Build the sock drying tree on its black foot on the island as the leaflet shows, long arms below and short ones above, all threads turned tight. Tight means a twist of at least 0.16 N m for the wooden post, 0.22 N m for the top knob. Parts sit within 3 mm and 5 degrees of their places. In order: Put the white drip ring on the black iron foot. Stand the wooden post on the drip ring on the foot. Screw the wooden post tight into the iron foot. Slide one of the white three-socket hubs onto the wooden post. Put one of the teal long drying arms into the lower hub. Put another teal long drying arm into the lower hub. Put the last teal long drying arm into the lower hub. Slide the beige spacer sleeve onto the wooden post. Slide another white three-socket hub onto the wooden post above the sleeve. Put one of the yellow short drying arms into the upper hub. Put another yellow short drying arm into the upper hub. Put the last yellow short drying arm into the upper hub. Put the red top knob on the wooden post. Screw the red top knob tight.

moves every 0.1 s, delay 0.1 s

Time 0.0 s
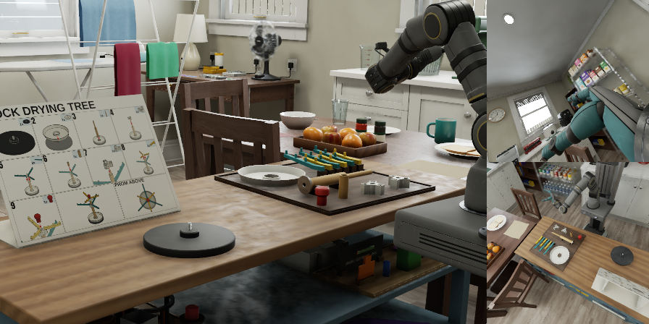C513 R630528742546494588579457456081t513490603i518589604m503590605e611508646

hold
B502504501
B506513505
R498500500 B512525509
B518537513
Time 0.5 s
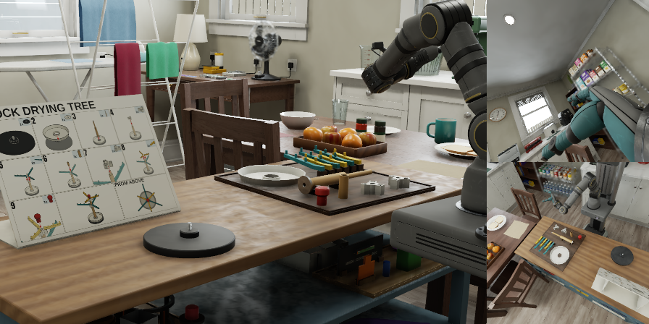C513 R625528741545494589579458456081t513490603i518589604m503590605e608508646

B522547517
B525552519
B526554519
B525553519
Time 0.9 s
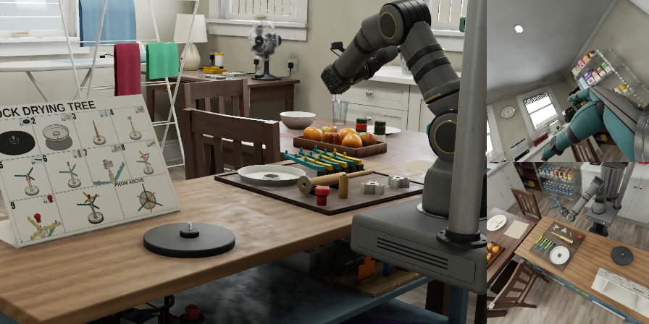C513 R595528734541494591581457460081t513490603i518589604m503590605e586508639

B522548517
B519540514
B514529511
B508517506
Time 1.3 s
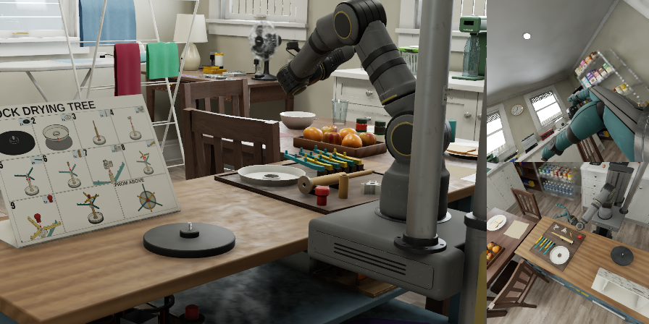C513 R568528726537493593583457464081t513490603i518589604m503590605e562508630

hold
hold
hold
hold
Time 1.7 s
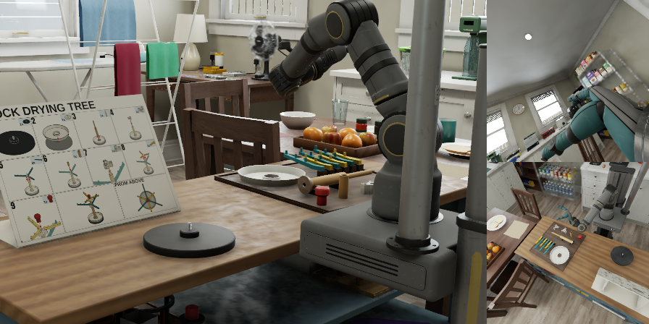C513 R565528725536494593583457465081t513490603i518589604m503590605e557508629

hold
hold
R497506502496495502500t500502501i500498501m500498500
R493514505492490505500t500507501i500493501m500492500
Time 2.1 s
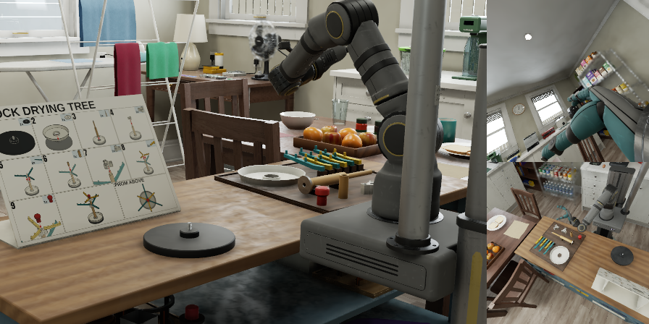C513 R565528725536494593584457465081t513490603i518589604m503590605e557508629

R489522507487483507500t500511501i500489501m500488500
R487527509484479508500t500509502i500494501m500496500
R485531510481476507500t500501500i500500499m500499500
R483533511479474506500t500501500i500499500m500499500
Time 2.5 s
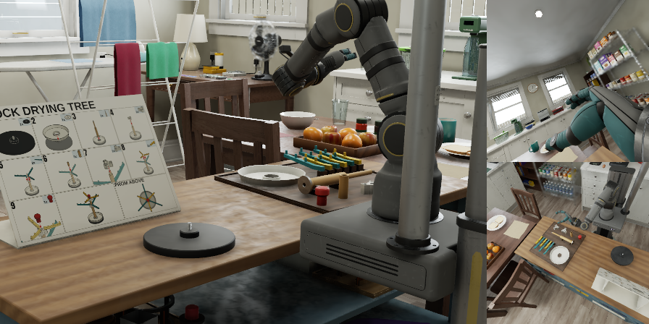C513 R560537728514512598592461492068t513500605i518580606m503581605e561505625

R483534512478473504500t500511501i500493501m500495500
R483534512477473502500t500499499i500498500m500498500
R484534512477473499500t500499500m500499500
R484533512478473496500t500511500i500493500m500495500
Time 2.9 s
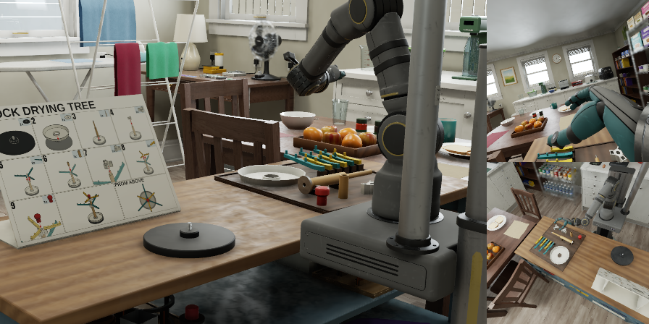C513 R552551732480540590589469534062t513503605i518576606m503578605e568501622

R484533513479473494500t500499500i500500499m500499500
R483533514480472492500t500505500i500496500m500497500
R483534514481472490500t500494499i500504500m500502500
R483534514482472488500
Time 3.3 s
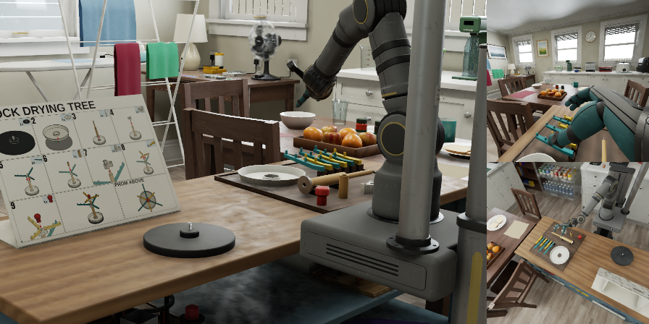C513 R545564736457563564568476569055t513506606i518573605m503575605e570501624

R483535514484473486500
R484535514485473484500
R483536514487473483500
R482535513489472482500
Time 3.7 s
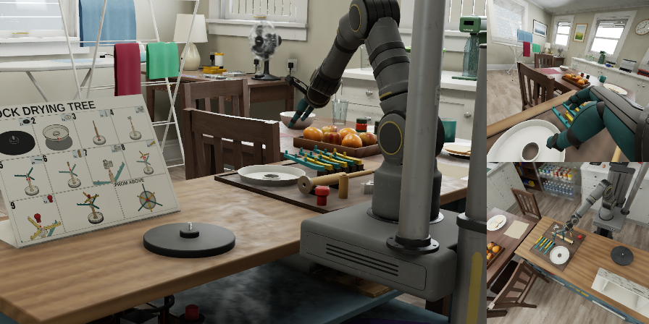C513 R538578740454582533535483592062t513502605i518577606m503577605e569505633

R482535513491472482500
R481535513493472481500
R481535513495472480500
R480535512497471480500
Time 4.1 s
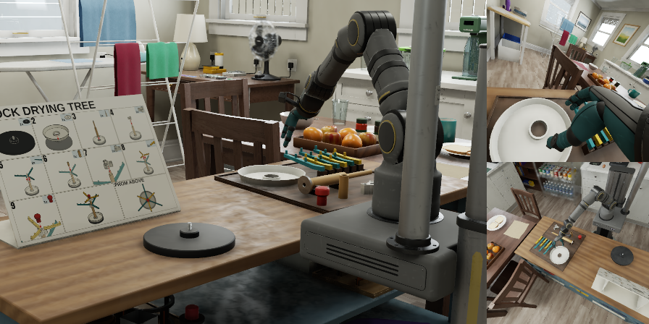C513 R531592744468595508497491600062t513502605i518577606m503577605e570514646

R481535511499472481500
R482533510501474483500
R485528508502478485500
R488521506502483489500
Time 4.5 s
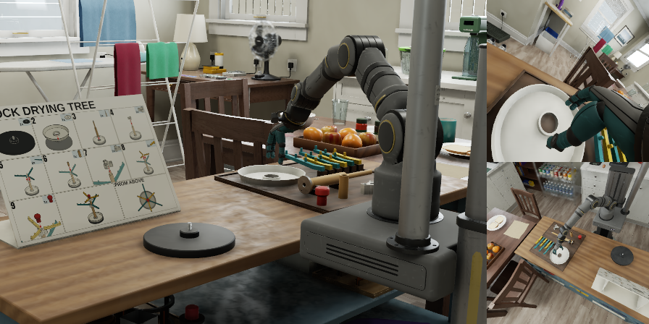C513 R525606747492600499460498592062t513502605i518577606m503577605e567527656

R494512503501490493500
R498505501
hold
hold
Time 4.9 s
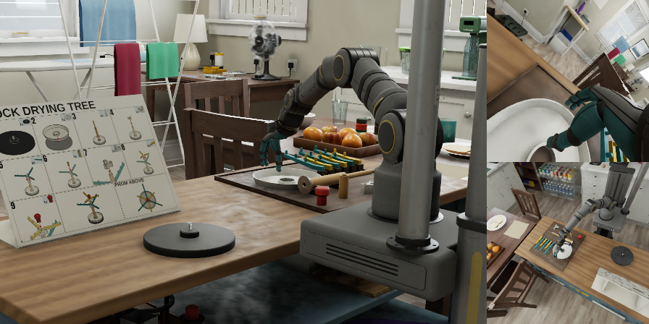C513 R523610749500600500449500586062t513502605i518577606m503577605e565534660

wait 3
R506498494
R512497488
R518496483
R520498482501500500500
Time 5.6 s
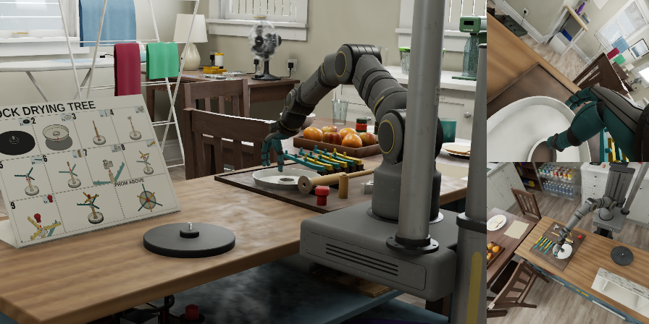C513 R525610747500600500450500586062t513502605i518577606m503577605e567531658

R520499482
R517500484
R511500490
R505501495
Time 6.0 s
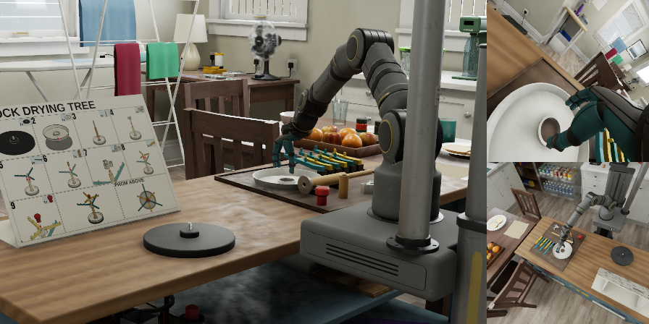C513 R532609740500600501450499586062t513502605i518577606m503577605e572523655

hold
R500500500
hold
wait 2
R500503500t500503500i500497500m500497500
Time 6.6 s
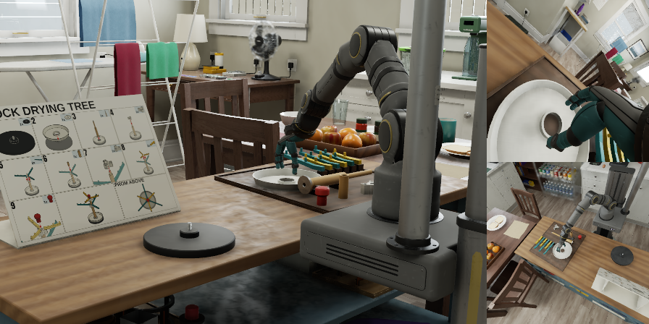C513 R533609739500600501450499586062t513502605i518577606m503577605e573522654

R500507500t500507500
R500512500t500501500i500500499m500498500
R500514500t500503500i500499500m500498500
R500514500t501514499i500491500m500494499
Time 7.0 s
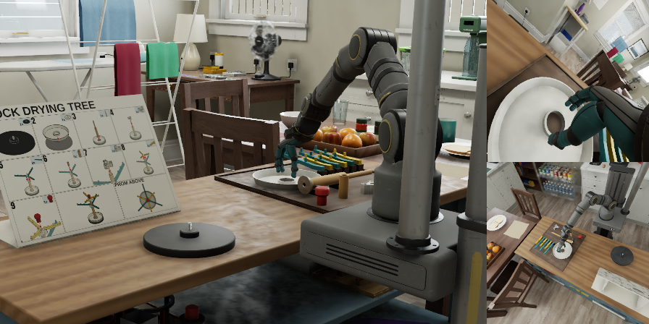C513 R533613739500600501450500586057t513506605i518575605m504575605e573523655

R500512500t500504500i500496500m500498500
R500510500t500496500i500502500m500501500
R500507501t499491500i500505500
R500505501t500493500
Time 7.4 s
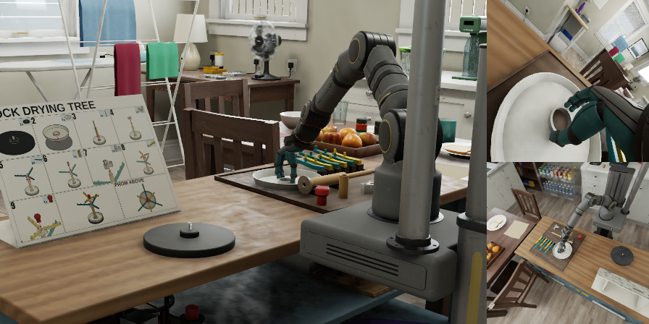C513 R533617739500600501450500586051t513508605i518572606m504572605e573526657

R501503500499500500500t500497500
Rt500497500
hold
hold
Rt499500500i500498500m500497501
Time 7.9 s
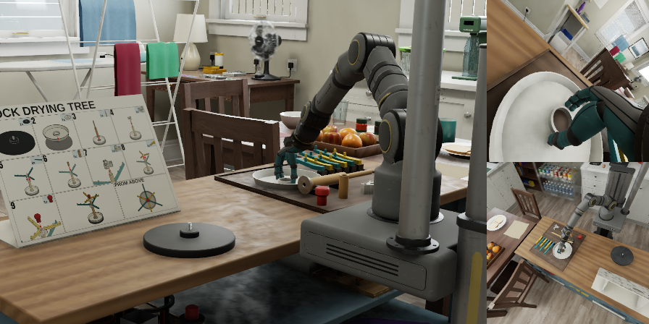C513 R533617739500600500450500586056t513505605i518574605m504573605e573526657

Rt500503500i500496500m500495501
Ri500496500m500495500
Rt500504500i500496500m500495500
Rt500504500i500495500m500495500
Rm500495500
Rt500504500i500495500m500495500
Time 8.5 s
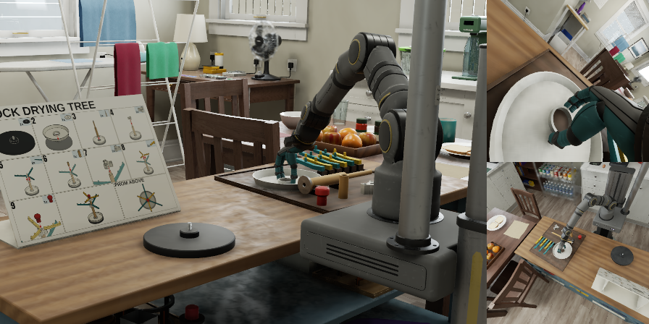C513 R533617739500600500450500586049t513507605i518569606m504569605e573526657

Ri500501500m500498500
Rt500504500i500501500m500501500
Rt500501500i500499500m500499500
Rt500506500i500495500m500497500
Rt500511499i500492499m500495499
R500502499t501514498i500490499m500494499
R500499499
R500495500t501514498i499490499m500493499
R500487500
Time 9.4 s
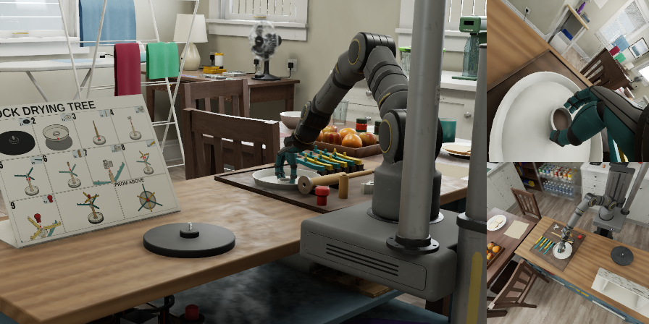C513 R533617739500600500450500586044t513510604i518567605m503567605e573526657

R500478500
R500471500
R500468500
R500469500
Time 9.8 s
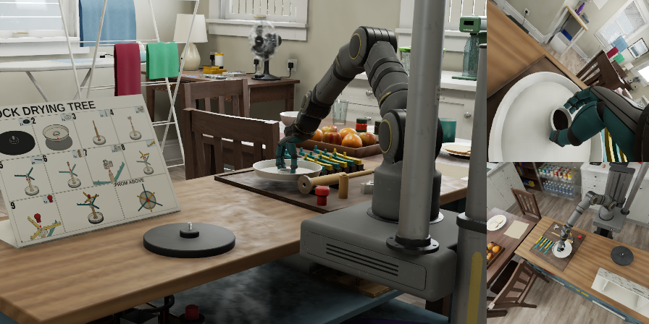C513 R533609739500600500450500586044t513510604i518566605m503566605e573523655

R500473500
R500483500
hold
hold
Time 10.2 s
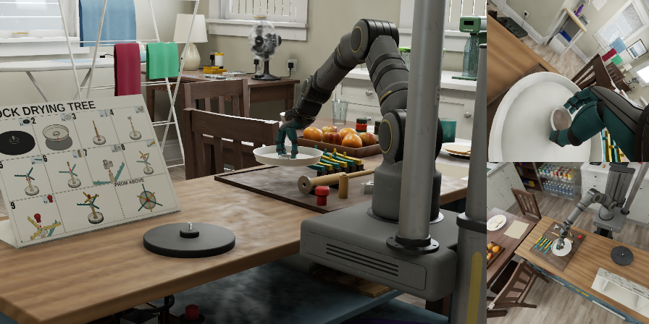C513 R533600739500600500450500586044t513510604i518566605m503566605e573519652

hold
R496495489
R490491477
R483485462500499500500
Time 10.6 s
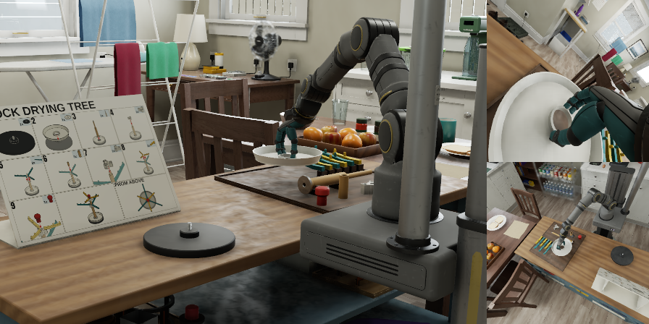C513 R533599737500600500450500586044t513510604i518566605m503566605e573518651

R478483452
R475481444500498500500
R473482440500498500500
R473484439499497500500
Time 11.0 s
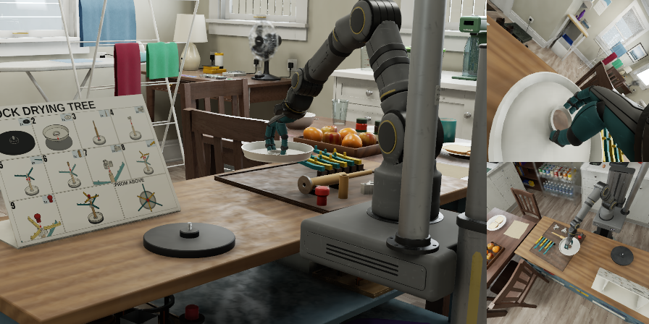C513 R524593718500600501448499585044t513510604i518566605m503566605e571508638

R472487438499497500500
R471491439499496500500
R470495438499495500500t499514499
R471499438499494500500
